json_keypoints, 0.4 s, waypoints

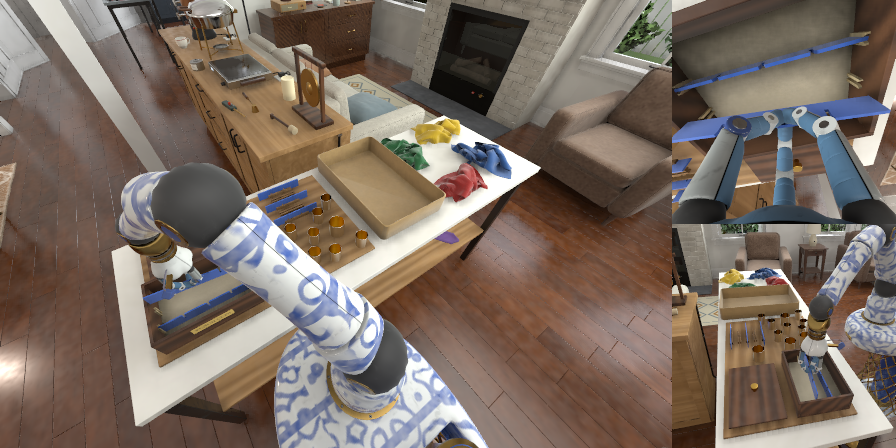R 504 260 106, 5 2 -100, 71 70 5, 0, tips 0 -7 145, 6 1 146, -8 6 146. Base. Camera 4 109 756, 53 -35 -77, -55 -83 0
{"arm": {"points": [498.9, 257.3, 225.4, 497.3, 252.8, 105.1, 511.5, 266.9, 106.1], "thumb": [0.0, -6.5, 145.4], "index": [6.1, 1.0, 145.8], "middle": [-7.6, 6.0, 146.0]}, "base": [0.0, 0.0, 0.000]}

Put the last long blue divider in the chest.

{"arm": {"points": [497.6, 256.3, 219.4, 487.7, 241.4, 98.4, 517.8, 277.1, 100.6], "thumb": [0.0, 14.8, 131.1], "index": [-22.0, -13.0, 121.8], "middle": [20.5, -12.0, 122.9]}, "base": [0.0, 0.1, 0.000]}
